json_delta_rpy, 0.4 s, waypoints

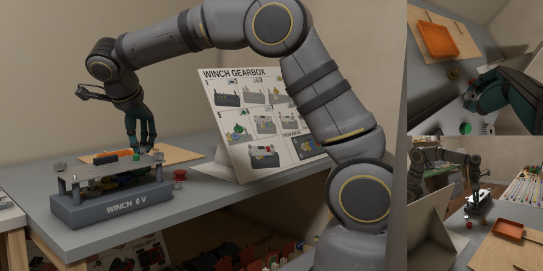R 513 92 100, 0 1 -100, 36 -93 -1, 15, tips 12 24 105, 20 52 105, 5 52 105. Base. Camera -160 508 290, 73 -65 -20, -67 -75 -1

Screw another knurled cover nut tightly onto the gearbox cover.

{"arm": {"position": {"x": -0.8, "y": 0.0, "z": 0.6}, "rotation": {"roll": -0.3, "pitch": 0.0, "yaw": 36.5}, "grip": 0.24, "thumb": {"thumb_x": 0.4, "thumb_y": -2.0, "thumb_z": 0.2}, "index": {"index_x": 0.2, "index_y": 2.1, "index_z": 0.0}, "middle": {"middle_x": 0.1, "middle_y": 2.3, "middle_z": 0.1}}, "base": {"forward": 0.0, "left": 0.1, "turn_left": 0.0}}
